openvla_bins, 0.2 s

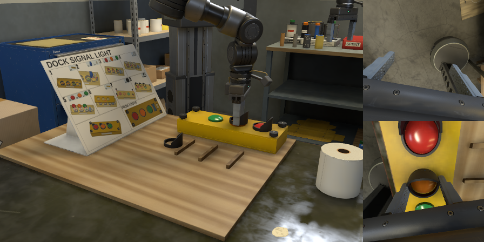R 183 -9 1119, 1 94 34, -35 33 -88, 58. L 651 -340 1430, 0 94 34, -89 16 -42, 110. Base. Camera 458, 0 -94 -34

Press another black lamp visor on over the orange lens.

128 136 131 128 128 128 111 128 128 128 128 128 128 255 128 128 128
